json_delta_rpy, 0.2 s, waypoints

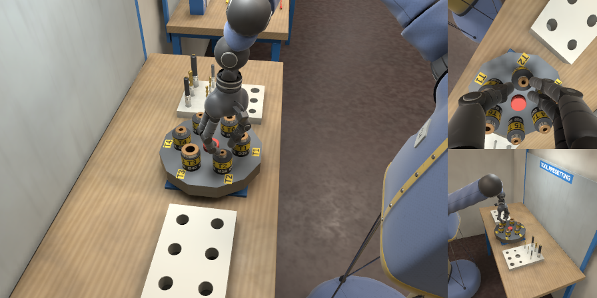R 601 -18 157, 6 6 -100, 70 71 9, 27, tips 0 -27 177, 15 22 178, -15 21 178. Base. Camera 359 629 805, 25 -67 -70, -94 -34 0

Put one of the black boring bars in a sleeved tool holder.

{"arm": {"position": {"x": 20.0, "y": -25.1, "z": 17.4}, "grip": 0.16, "thumb": {"thumb_x": 0.0, "thumb_y": 2.7, "thumb_z": -1.1}, "index": {"index_x": 0.0, "index_y": -0.4, "index_z": -0.1}, "middle": {"middle_x": 0.0, "middle_y": 1.9, "middle_z": 0.0}}}
